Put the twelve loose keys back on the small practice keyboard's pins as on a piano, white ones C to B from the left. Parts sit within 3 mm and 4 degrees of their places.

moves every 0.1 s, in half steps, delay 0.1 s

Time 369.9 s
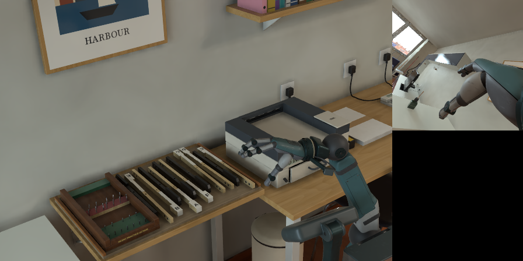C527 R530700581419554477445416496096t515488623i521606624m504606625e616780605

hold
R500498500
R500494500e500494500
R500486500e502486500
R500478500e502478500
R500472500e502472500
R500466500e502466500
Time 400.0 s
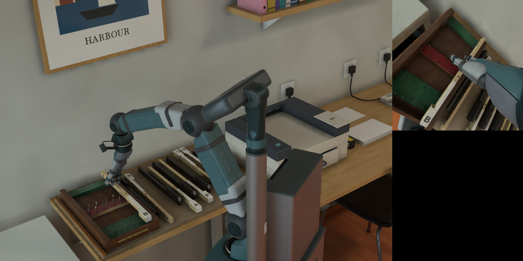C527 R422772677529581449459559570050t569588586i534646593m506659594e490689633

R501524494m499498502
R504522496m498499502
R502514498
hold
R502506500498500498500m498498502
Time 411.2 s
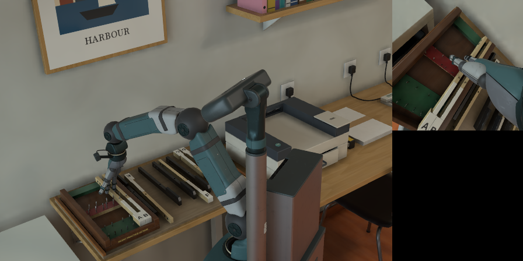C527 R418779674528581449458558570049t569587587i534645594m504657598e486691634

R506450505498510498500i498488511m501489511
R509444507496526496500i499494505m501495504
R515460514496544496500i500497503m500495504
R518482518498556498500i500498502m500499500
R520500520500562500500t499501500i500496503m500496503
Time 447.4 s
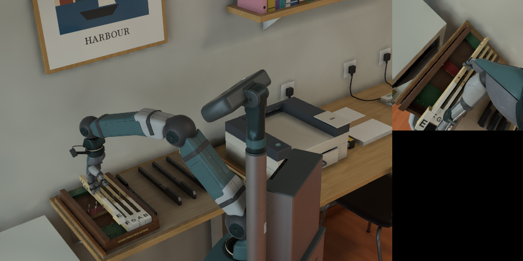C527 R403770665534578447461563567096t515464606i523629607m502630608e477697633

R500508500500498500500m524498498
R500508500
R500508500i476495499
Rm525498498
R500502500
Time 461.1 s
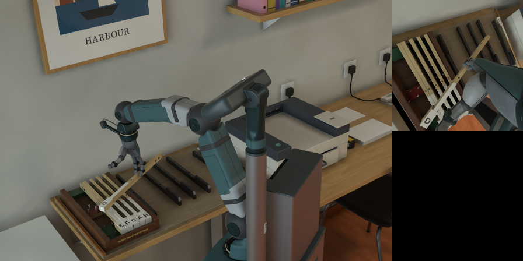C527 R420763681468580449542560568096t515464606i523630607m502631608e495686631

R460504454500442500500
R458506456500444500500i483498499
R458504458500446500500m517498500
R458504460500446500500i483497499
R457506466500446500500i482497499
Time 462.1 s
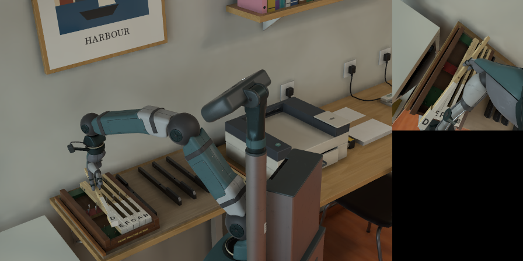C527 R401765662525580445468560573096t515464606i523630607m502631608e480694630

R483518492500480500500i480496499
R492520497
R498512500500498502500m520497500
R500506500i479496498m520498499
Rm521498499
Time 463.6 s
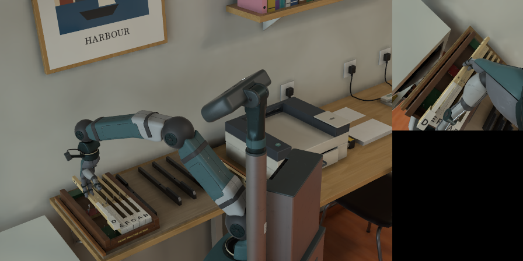C527 R398770661532580449458560568096t515464606i523630607m503630608e475697631

R500510500m524497499
R500510500
R500508500500498500500
R500506500
hold
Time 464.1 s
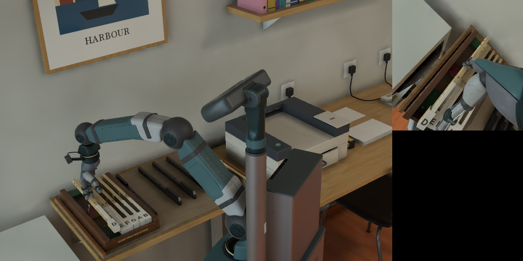C527 R398773661532580449458560568096t515464606i523630607m503630608e475697631

R500502500m524497498
R500500500
hold
hold
hold
R500506500500498500500
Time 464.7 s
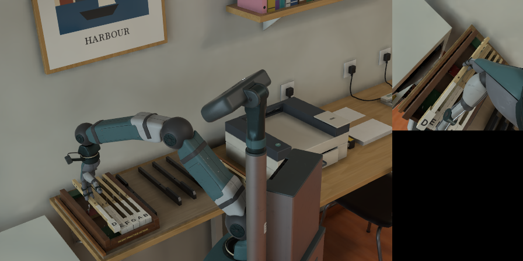C527 R398773661532580449458560568096t515464606i523630607m503630608e474698631

R500512500
R500514500i475494499
R500514500
R500512500500500498500m525498499
R500512500
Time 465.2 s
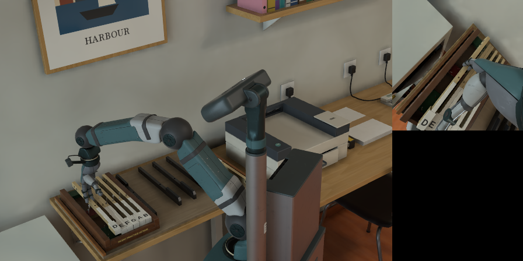C527 R398776661533580449457561567096t515464606i523630607m503630608e474698632

R500510500m525498498
R502510500500500498500
hold
R500502502500500500500i475494498
hold
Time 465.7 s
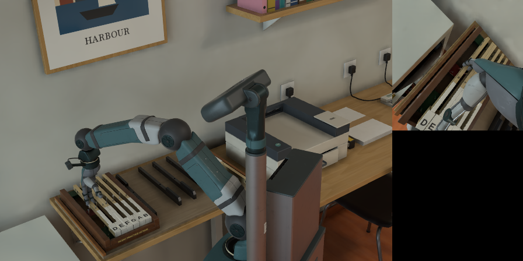C527 R398779661534579448458562567096t515464606i523630607m503630609e473699632

hold
hold
Ri498500500m501500500
Rt513509507i500503498m502502500
Rt543538512i504507496m502510499
Rt559576501i507513490m503519495
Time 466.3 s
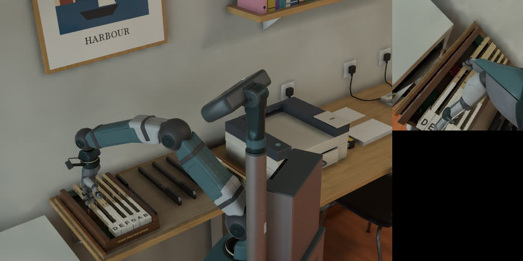C527 R398778661534579449458561567096t524469611i525631606m502632608e473699632

Rt543602478i505513488m503521491
Rt516584471i506508491m503516491
Rt494550478i504504495
Rt489522490m503503497
Rt492510496m503502498
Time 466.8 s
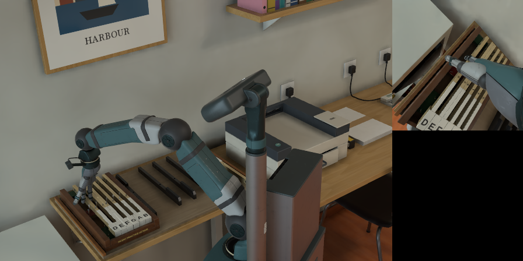C527 R398778662533579448458561567055t575581589i534646593m503656599e473699632

R500496500i500494507m503494507
R502480500i499488513m502488513
R506462503500500502500i499488512m502488513
R516452506502512502500i500498503m502497503
R525452511502526502500t499501500i499496503m501497503
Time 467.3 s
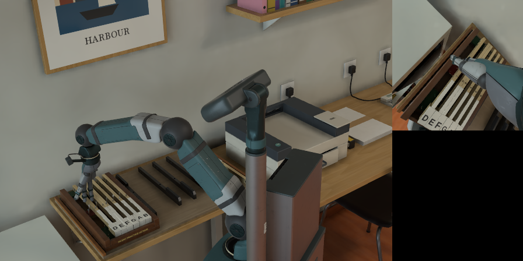C527 R399774662532579448459561568037t569588587i533635605m505646610e474698632

R538468518502540502500t497502499i498491507m500492506
R546486525500550500500i498486510m500486511
R547498529500554500500t498502499i498486509m500485510
R547502533500556500500t503498501i501503498m500501499
R547504535500554500500t503498501
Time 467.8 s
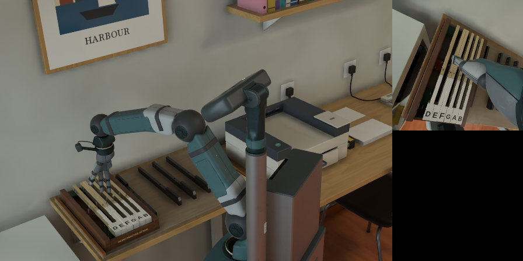C527 R408768667509580441487560579021t566590586i531621615m506632621e484691630

R547504537500554500500i501508495
R546502541500554500500
R548502543500556500500
R548502547500556500500
R547502549500554500500
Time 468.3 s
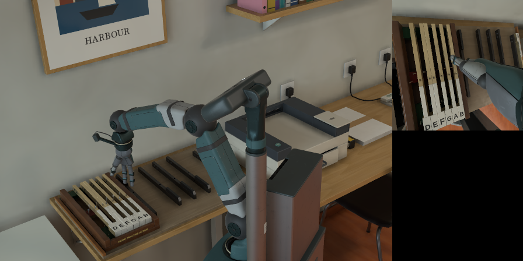C527 R419769677479580444527560575032t569588587i532630609m506639615e493687630

R551502551498554500500
R553502554500554500500
R555502556500554500500
R554502558500554500500
R558502562500554500500
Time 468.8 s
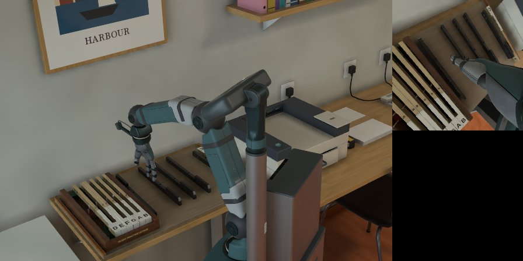C527 R432769691455580460559560554032t569588587i532630609m506639615e499686632

R560502564500556500500
R564502565500556500500
R566504565500554500500
R570502565500554500500
R572502566500554500500
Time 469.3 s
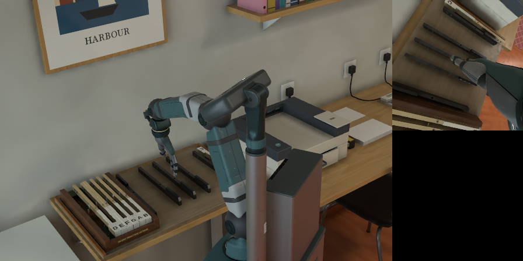C527 R448770708442580485577560520032t569588587i532630609m506639615e503686635

R574502568500556500500
R578504568500556500500
R582504567500554500500
R584502567500554500500
R586502565500554500500
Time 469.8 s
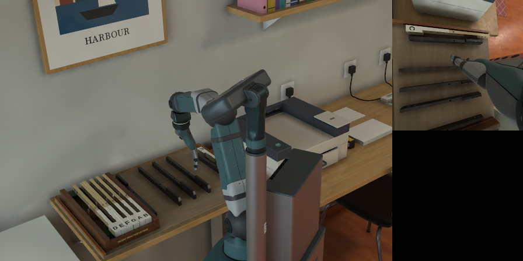C527 R468771726441580514578560481032t569588587i532630609m506639615e508687641

R590502565500556500500
R592502562500556500500
R594502562500556500500
R594504560500554500500
R591506553500550500500
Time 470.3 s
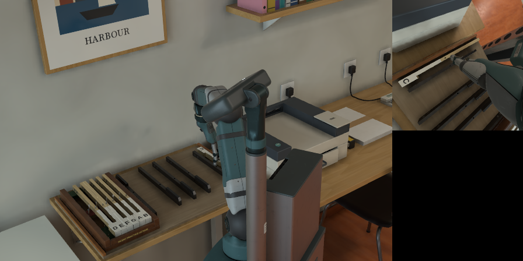C527 R492771743455580540560560447032t569588587i532630609m506639615e513690649

R576512542500542500500
R559518532502534500500
R534524520502520500500
R515524508
R504514500500502500500
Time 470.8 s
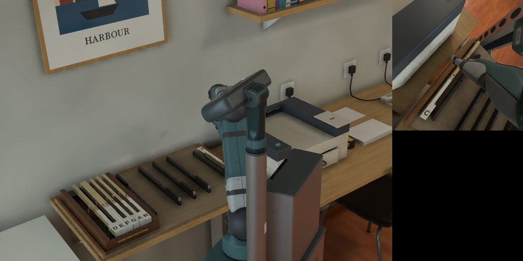C527 R508775752469580551542560432032t569588587i532630609m506639615e517694656

R500504500
hold
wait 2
R500514500
R498530500
R498538500
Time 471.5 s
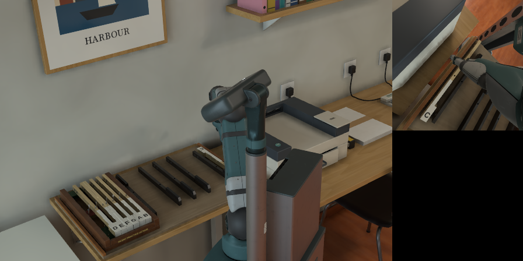C527 R508777752469580552541560432032t569588587i532630609m506639615e517695657

R500538500
R500530500
R500520500
R500510500
hold
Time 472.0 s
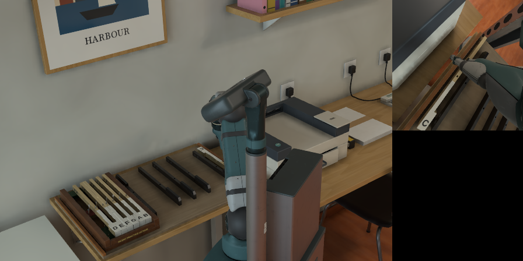C527 R508786752469580552541560432032t569588587i532630609m506639615e517696659

hold
Rt502497502
Rt511472514i497500499m500499499
Rt501435528i493500498m499499497
Rt471405527i491500498m499494495
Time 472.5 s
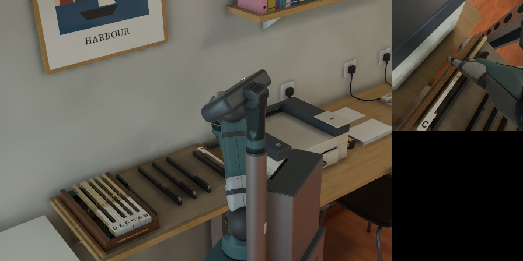C527 R508786752469580551541560431046t576573596i530630609m505639615e517697660

Rt443406507m499491495
Rt449440495i496500499m501497495
Rt470468487i496500499m502500496
Rt487488492i495500499m503499498
Rt496495494
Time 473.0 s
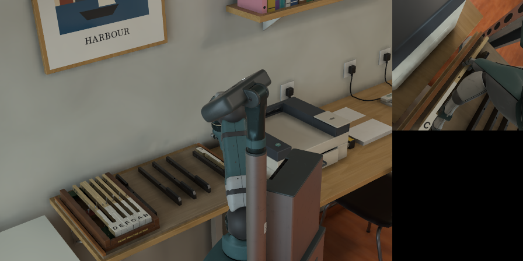C527 R508786752469580552541560432096t520466611i525630607m502632608e517697660

Rt497498497i494499500m504498499
Rt498500498i494500500
Ri493499500m505499500
R500492498i493499500
R500470498i492499500m506500501
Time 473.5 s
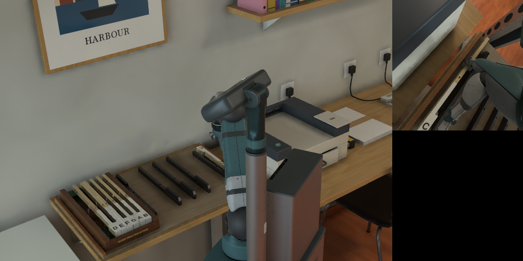C527 R508786752469580552541560432096t515464606i524630607m502630607e517697660

R498442498
R494416497500498500500m507500501
R479410488500490500500i492499500
R451426469500474500500i491499500m508499500
R425454450500460500500
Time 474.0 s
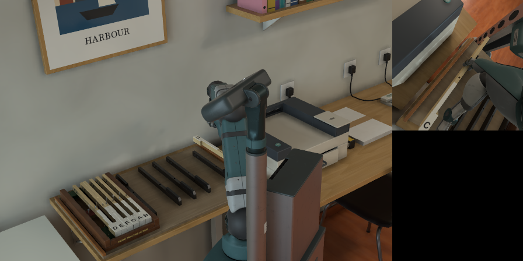C527 R505769750466580550544560434096t515464606i523630607m502631608e517693655

R410476437500452500500i490499500m509499500
R406488432500450500500
R409494430498450500500i490499500m510499501
R411494429498450500500
R411494427500448500500i489499499m511499500
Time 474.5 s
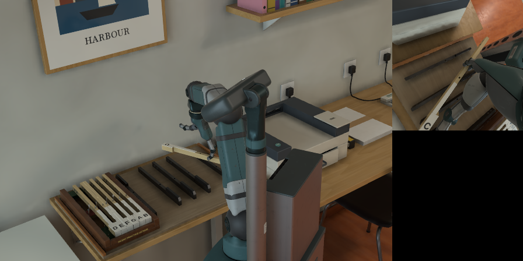C527 R481764733449580532568560458096t515464606i523630607m502630608e512687643

R413494425500448500500
R417494425498448500500m512499500
R419494427498448500500i488499499
R421496428500446500500
R423498428500444500500m513498500
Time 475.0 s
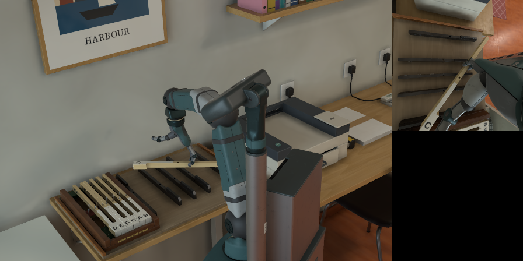C527 R459763714440580506579560492096t515464606i523630607m502631608e509684634

R427500430500442500500i487499500
R428498432500442500500
R432498433500442500500i486499499m514498500
R436500433500440500500i486498499
R438500435500440500500
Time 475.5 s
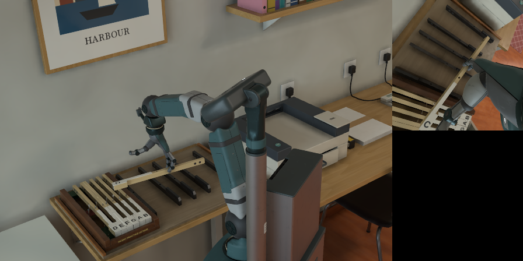C527 R440763695445580476573560532096t515464606i523630607m502631608e505683629

R442500438500440500500i485498499m515498500
R444500440500442500500
R448500442500442500500
R447498444500442500500i484498499m516498500
R449500447500442500500
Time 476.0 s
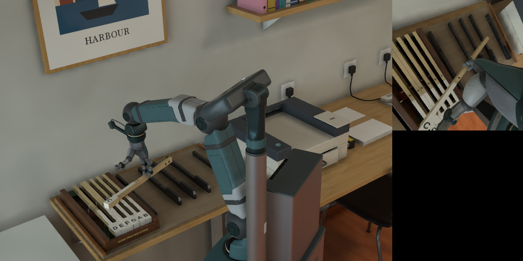C527 R426763679465580451546560565096t515464606i523630607m502630608e501684627

R449502453500446500500
R446502456500448500500i483498498m517498499
R446504460500450500500
R446506462500450500500
R445506466500452500500i482498499m518497500
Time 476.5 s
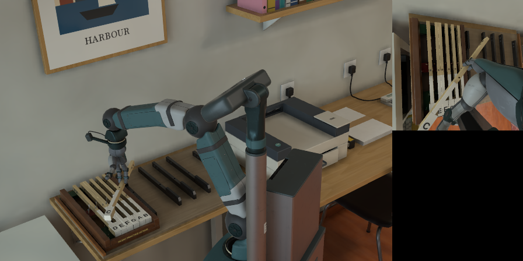C527 R413763667491580440512560579096t515464606i523630607m502630608e493687627

R443506468500452500500i482497499
R443504470500452500500
R445504472500452500500i481497499m519497500
R446506476500452502500
R450508479500456500500i480497499
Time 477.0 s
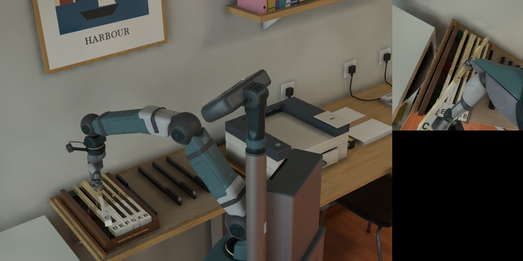C527 R400765659518580442477560576096t515464606i523630607m502630608e481693629

R457512484500464500500m520497500
R469516489500474500500i480497498
R482518494500484502500
R492516499i479497498
R498510500m521497499
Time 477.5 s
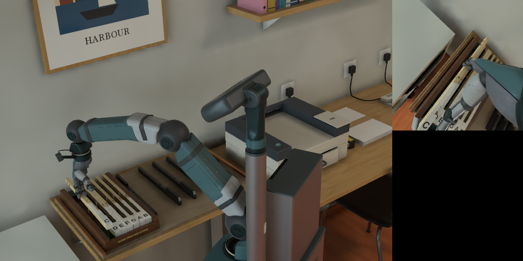C527 R392768657532580449458560568096t515464606i523630607m503630608e472699630

Ri478497498
hold
Ri478496498m522497499
R502500502500500500500
Ri477496498
R500500500m523496499
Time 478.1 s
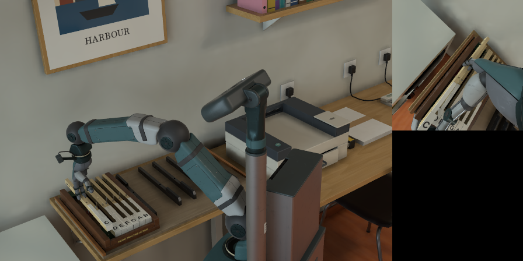C527 R392769657531580449459560568096t515464606i523630607m503630608e472699630

hold
Ri476496498
hold
Ri476495498m524496499
R500504502502500502500i475495497
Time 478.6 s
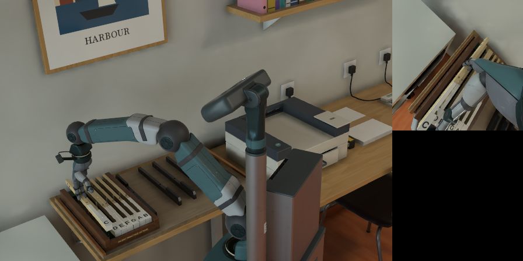C527 R392769657531580449459560568096t515464606i523630607m502630608e471699630

R502510502502498504500
R502512502
R502512502
R500510502i475496498
R500510500m524497499
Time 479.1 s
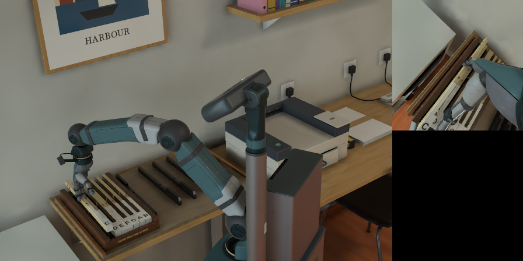C527 R392772657531581449457559568096t515464606i523629607m503630608e472699630

R500508498
R500508500
R500504500500498500500
hold
hold
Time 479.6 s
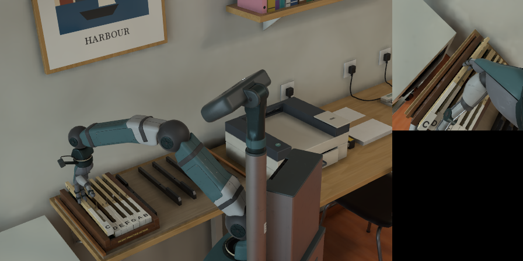C527 R392774657531581449457559568096t515464606i523630607m502630608e472699630

hold
R500506502
R500512502500498500500
R502514500
R502514500m524497498
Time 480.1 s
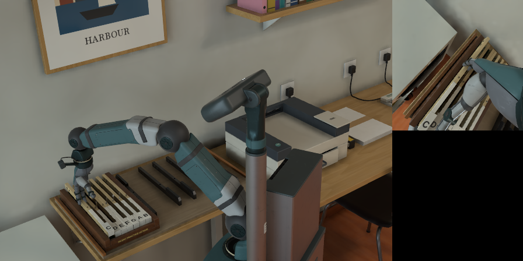C527 R392775657532581450456559567096t515464606i523630607m502630608e471700630

R500512500
R500510500
R500506500
hold
hold
